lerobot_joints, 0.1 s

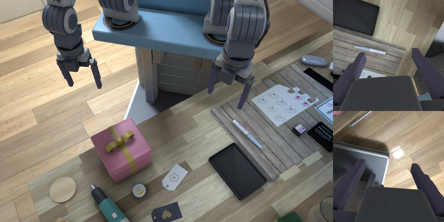R joints 4 9 131 0 41 -11, 581 -208 170, 0 0 -100, 13 -99 0, 80. L joints 7 3 121 0 56 -28, 592 223 240, -1 1 -100, -37 -93 0, 80. Torso joints 641. Camera 1071 170 844, -55 -13 -83, -22 97 0
{"right_j1.pos": 4.2, "right_j2.pos": 8.8, "right_j3.pos": 130.5, "right_j4.pos": -0.1, "right_j5.pos": 40.7, "right_j6.pos": -11.5, "right_grip.pos": 100, "left_j1.pos": 6.6, "left_j2.pos": 3.2, "left_j3.pos": 120.9, "left_j4.pos": -0.4, "left_j5.pos": 56.2, "left_j6.pos": -28.4, "left_grip.pos": 100, "t1.pos": 641.3}

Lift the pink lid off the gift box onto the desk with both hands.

{"right_j1.pos": 1.5, "right_j2.pos": 10.1, "right_j3.pos": 128.0, "right_j4.pos": -0.1, "right_j5.pos": 42.0, "right_j6.pos": -14.3, "right_grip.pos": 100, "left_j1.pos": 0.8, "left_j2.pos": 8.7, "left_j3.pos": 115.5, "left_j4.pos": 0.1, "left_j5.pos": 56.0, "left_j6.pos": -39.3, "left_grip.pos": 100, "t1.pos": 641.3}
